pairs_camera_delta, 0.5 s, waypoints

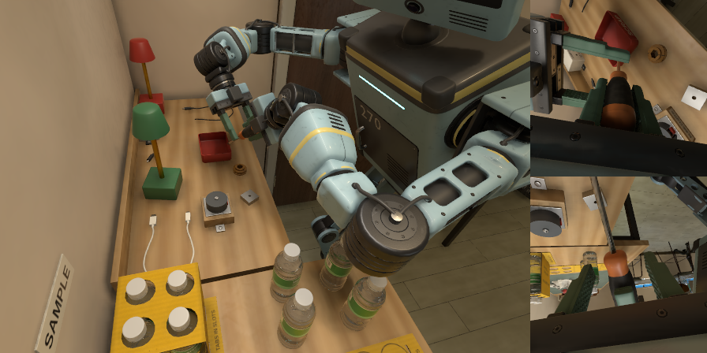R -57 -123 793, 41 91 10, 76 -40 52, 61. L -38 -121 769, -52 13 85, 41 91 10, 29. Base. Camera 631, 7 -74 -67

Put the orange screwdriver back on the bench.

R: position x=+2 y=+4 z=+1 rotation rx=+0.0 ry=+0.0 rz=+0.1 grip=-40 | L: position x=+0 y=+0 z=+0 rotation rx=+0.0 ry=+0.0 rz=+0.0 grip=-29 | base forward=+0 left=+0 turn_left=+0.0
